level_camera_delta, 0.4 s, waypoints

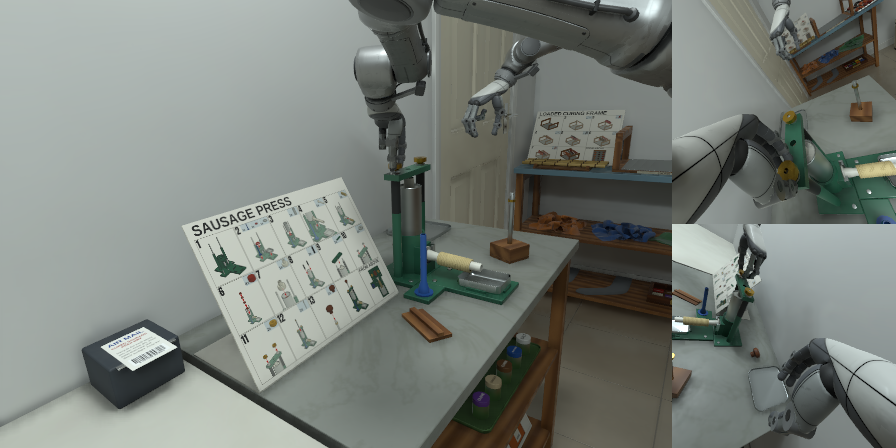R 432 148 1308, 0 100 0, -100 0 -8, 45, tips 14 20 134, 25 81 135, 7 81 135, -11 43 71. L 124 169 988, -1 100 0, -29 -1 -96, 23, tips 15 -29 134, 25 -69 136, 7 -68 135, -11 -47 60. Base. Camera 1202, -2 30 96, 100 7 0

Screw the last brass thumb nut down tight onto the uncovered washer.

R499500500500500500499t500500500i500500500r500500500 L500500500500576499485t500485496i500507498m500506497r500500500 B500500500
